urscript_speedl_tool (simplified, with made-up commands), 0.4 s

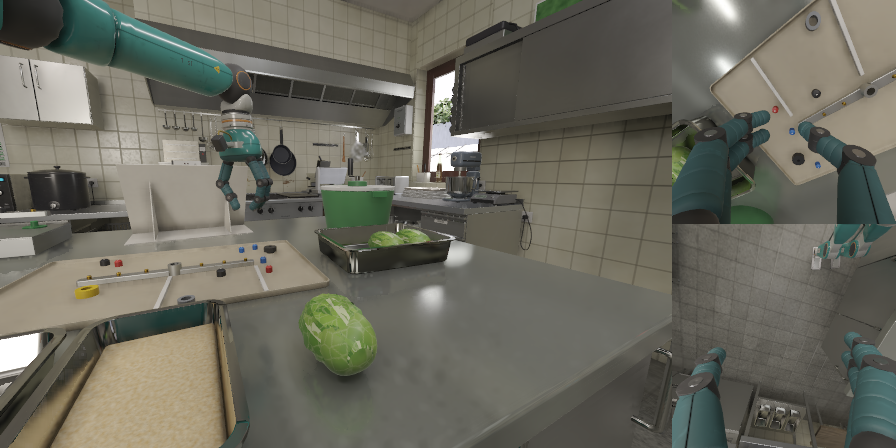R 519 -217 -219, 0 100 0, -71 0 71, 126, tips 0 -75 146, 12 74 147, -12 74 147. L -192 57 582, 5 100 1, -97 4 23, 31, tips 0 25 146, 12 -23 147, -12 -23 147. Base. Head 45 10. Camera 227, 0 17 98, 100 0 0

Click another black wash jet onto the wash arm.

right: speedl(in_tool([0.000, 0.000, 0.000, 0.00, 0.00, 0.00]), a=5)
right: rq_move(0)
right: set_thumb([0.000, 0.000, 0.000])
right: set_index([0.000, 0.000, 0.000])
right: set_middle([0.000, 0.000, 0.000])
left: speedl(in_tool([0.018, 0.122, 0.153, 0.03, 0.04, 0.14]), a=5)
left: rq_move(193)
left: set_thumb([0.000, 0.000, 0.000])
left: set_index([0.000, 0.000, 0.000])
left: set_middle([0.000, 0.000, 0.000])
set_base([0.000, 0.000, 0.000])
set_head([0.00, 0.00])
